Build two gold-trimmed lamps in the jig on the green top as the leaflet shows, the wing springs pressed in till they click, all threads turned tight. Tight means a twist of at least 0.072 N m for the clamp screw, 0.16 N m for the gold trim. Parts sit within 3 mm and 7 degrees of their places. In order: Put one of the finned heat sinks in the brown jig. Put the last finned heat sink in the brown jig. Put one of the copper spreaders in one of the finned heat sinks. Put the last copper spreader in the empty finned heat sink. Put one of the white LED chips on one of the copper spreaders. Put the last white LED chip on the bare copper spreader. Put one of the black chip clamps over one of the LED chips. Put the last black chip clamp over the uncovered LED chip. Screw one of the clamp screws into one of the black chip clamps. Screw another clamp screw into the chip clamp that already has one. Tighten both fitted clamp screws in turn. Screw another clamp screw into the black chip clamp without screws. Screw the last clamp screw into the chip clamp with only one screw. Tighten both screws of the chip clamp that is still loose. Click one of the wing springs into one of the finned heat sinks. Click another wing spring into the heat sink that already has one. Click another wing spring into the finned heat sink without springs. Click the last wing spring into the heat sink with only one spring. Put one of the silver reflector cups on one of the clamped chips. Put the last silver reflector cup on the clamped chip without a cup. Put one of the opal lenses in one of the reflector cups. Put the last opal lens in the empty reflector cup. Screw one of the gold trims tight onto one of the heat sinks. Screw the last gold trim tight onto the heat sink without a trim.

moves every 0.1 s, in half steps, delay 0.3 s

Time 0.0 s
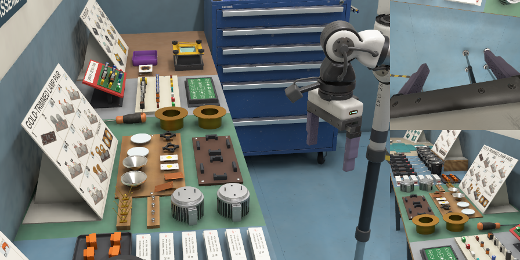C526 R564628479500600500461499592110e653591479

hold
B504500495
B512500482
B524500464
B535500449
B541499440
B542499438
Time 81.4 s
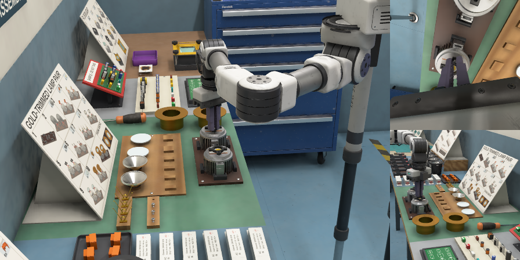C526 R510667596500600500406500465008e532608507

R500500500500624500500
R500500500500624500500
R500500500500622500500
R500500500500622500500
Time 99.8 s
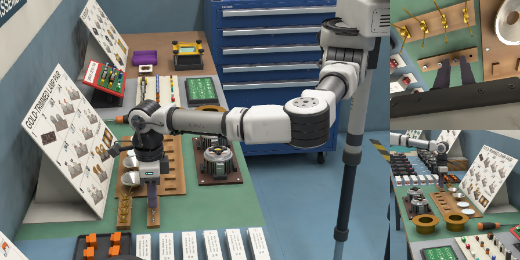C526 R470683522501600501494499600020e555615491

R500500500500500500480
hold
hold
hold
hold
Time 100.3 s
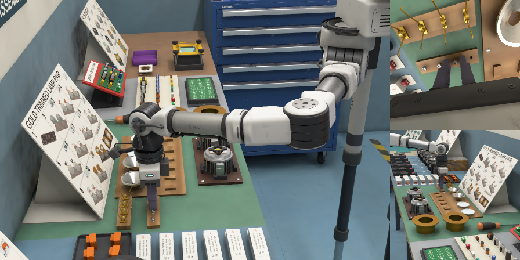C526 R470683522501600501494499600020e555616491

hold
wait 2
R500486500
R502472504500492500500
R507468516498454501500
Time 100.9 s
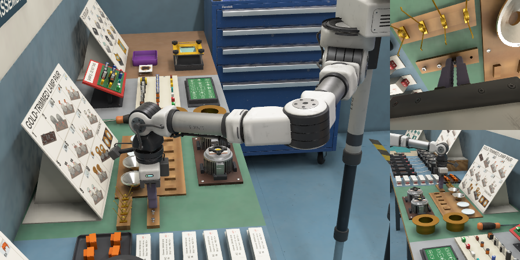C526 R470683522501600501494499600008e555616491

R514472533498414501500
R525476552500394500500
R532478569502390499500
R537478580500388500500
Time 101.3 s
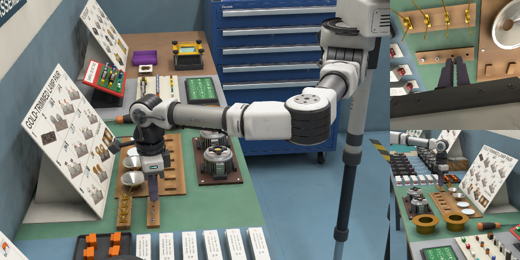C526 R471677525500600500463500593008e555612491

R539478583500388500500e495494502
R539480583500390500500
R539482583502390499500
R539484583502388499500
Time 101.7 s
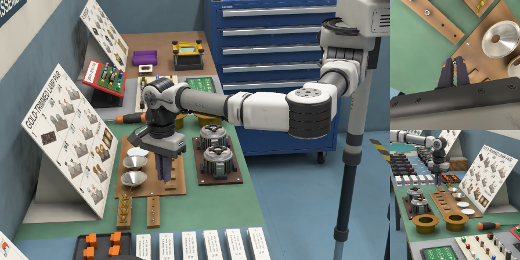C526 R479673541500600500407500537008e555610491

R539484583500388500500
R539482583500388500500
R539482583500388500500
R539484583502388499500
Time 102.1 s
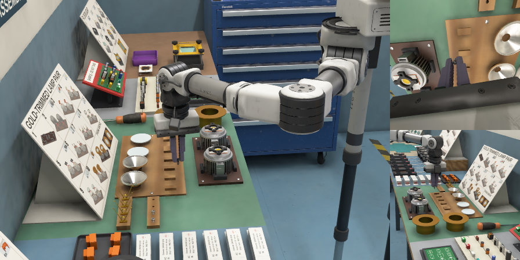C526 R488669561500600500413500450008e550607494

R539486583502388499500
R539486583500388500500
R540486585499388498500
R539488583500388500500
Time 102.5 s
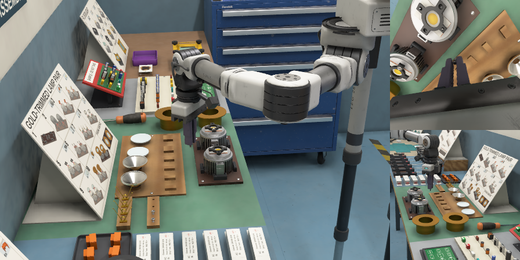C526 R495666576500600500467500405008e543603499

R539490583500388500500
R536490576500390500500
R532492569502390499500e462482547
R524498550502388499500e473484538
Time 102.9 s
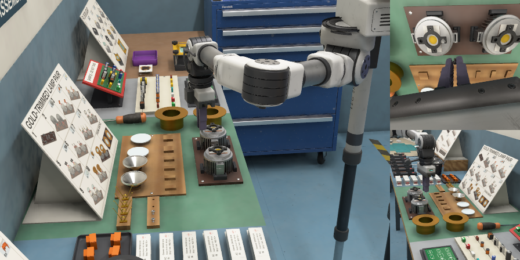C526 R504663594500600500546500411008e532597509

R515502535500394500500e482482528
R507502516500434500500
R504500505500476500500
hold
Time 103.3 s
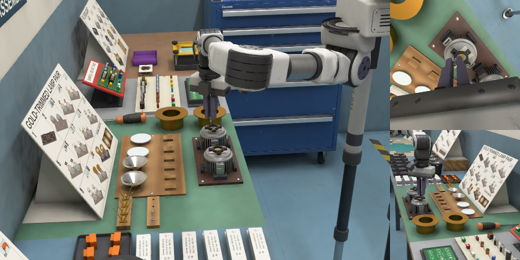C526 R509662606500600500597500477008e526592517

hold
hold
R500506500500494500500e496494502
R501512502500488500500
R501514502
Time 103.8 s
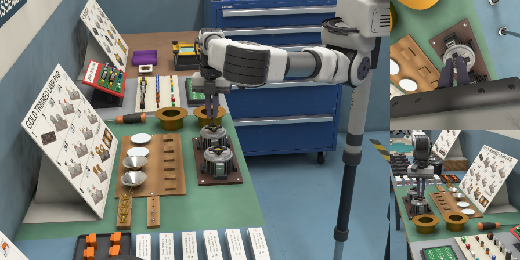C526 R509662606500600500598500481008e526592518

R501514502
R500512500
R500514500
R500512500
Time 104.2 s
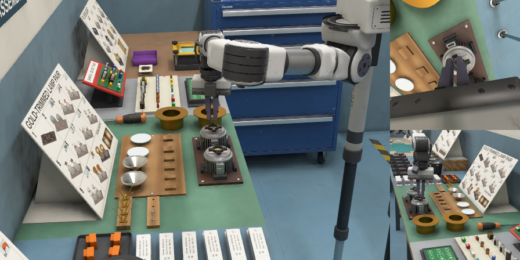C526 R510665607500600500599500486008e525592518

R500508500
R499504498
hold
hold
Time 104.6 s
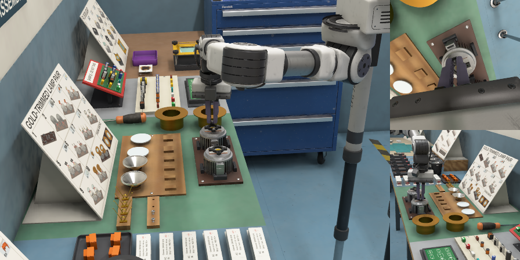C526 R510667607500600500599500486008e524593518

R499504498500546500500
R499504498500592500500
R499504498500612500500
R499504498500614500500
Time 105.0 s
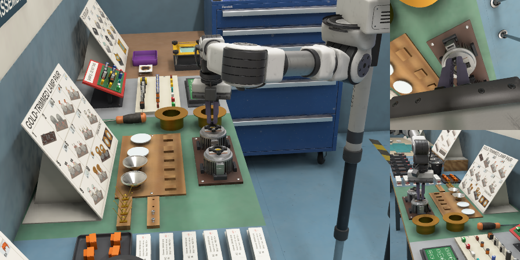C526 R510667607500600501597500474008e525593518

R499504498500616500500
R499504498500616500500e497522499
R499504498500616500500
R499504498500616500500
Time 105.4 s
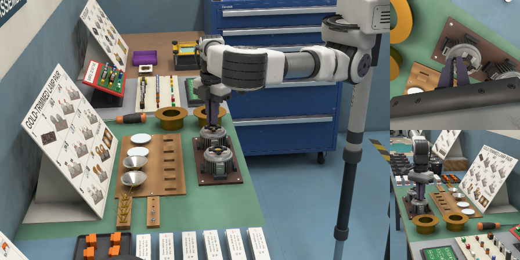C526 R510667607500600501556501417008e525595517

R497504499500616500500
R497504499500614500500
R497504499501614502500
R499504498501616502500
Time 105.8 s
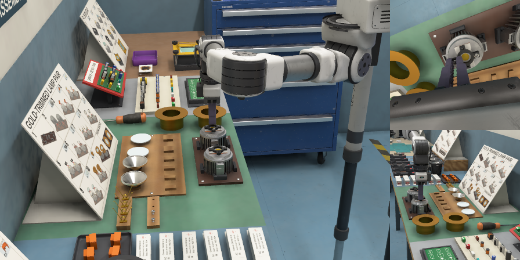C526 R510667607500600501476501403008e524598517

R497504499500616500500e499516498
R497504499500616500500
R498504501500616500500
R498504501501616502500
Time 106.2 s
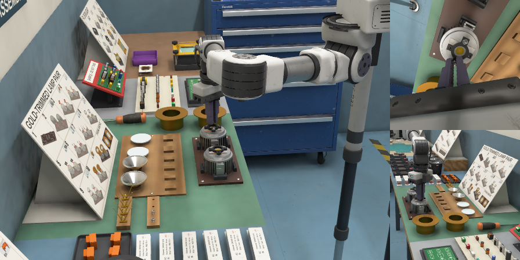C526 R510667607500600501412501453008e524600517

R498504501501616502500
R498504501501616502500
R498504501500616500500
R498504501500616500500e498512501
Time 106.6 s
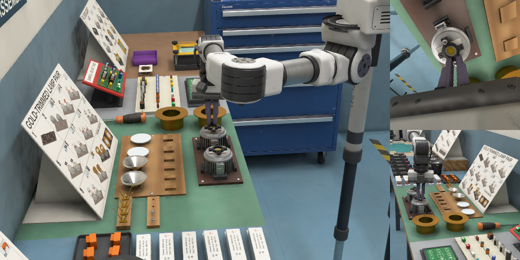C526 R510667606501600501406500534008e524601517

R498504501500614500500
R500504500501614502500
R500504500501616502500
R500504500500616500500
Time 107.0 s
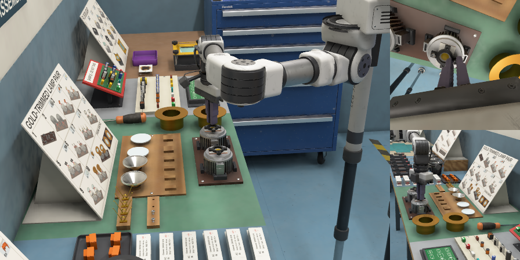C526 R510667607501600500471500596008e524603517

R500504500500616500500e499514503
R500502500500616500500
R500502500500616500500
R500502500500608500510
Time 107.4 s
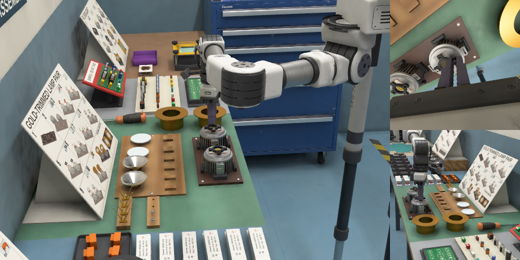C526 R510667607500600500542500591008e524604517

R500502500500568500506
R500502500500526500500
hold
hold
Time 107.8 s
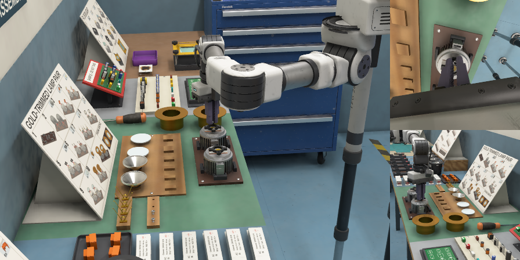C526 R510667607500600500594500534008e524605517

hold
hold
hold
R500500500500450500500
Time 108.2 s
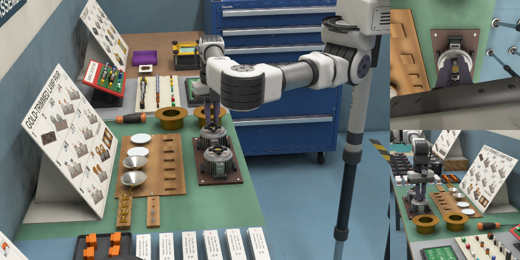C526 R510667607500600500596500529014e524605517

R500500500500400500500
R500500500500380500500
R500500500500378500500e499500503
R500500500500378500500
R500500500502378499500
